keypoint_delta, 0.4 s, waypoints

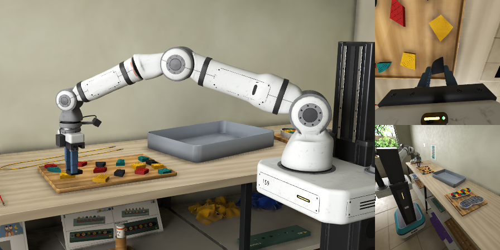R -370 431 1488, -1 100 -1, 58 0 -81, 32. Base. Camera 492, 0 19 98, 100 -1 0

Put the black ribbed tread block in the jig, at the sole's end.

R554438529495500488509500514 B500500500
